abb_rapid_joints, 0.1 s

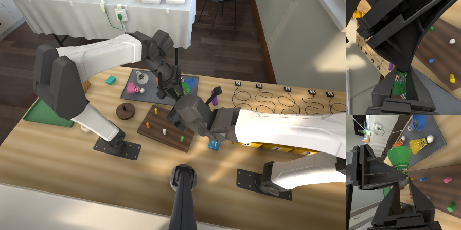R joints 78 -5 126 9 115 -95, 252 69 162, 56 60 -58, -6 -67 -74, 25. L joints 24 -7 113 54 55 43, 261 74 162, 1 -64 -77, -21 75 -63, 25. Camera -94 16 630, 50 12 -86, 24 -97 0
T_ROB_R: MoveAbsJ [78.0,-5.2,126.3,8.7,114.8,-95.3], vmax, fine, tool0;
T_ROB_R: g_MoveTo 24.9;
T_ROB_L: MoveAbsJ [24.4,-7.1,113.2,53.9,54.7,43.2], vmax, fine, tool0;
T_ROB_L: g_MoveTo 25.2;

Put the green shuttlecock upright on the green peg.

T_ROB_R: g_MoveTo 22.7;
T_ROB_L: MoveAbsJ [24.4,-7.1,113.2,54.1,54.7,43.2], vmax, fine, tool0;
T_ROB_L: g_MoveTo 44.2;
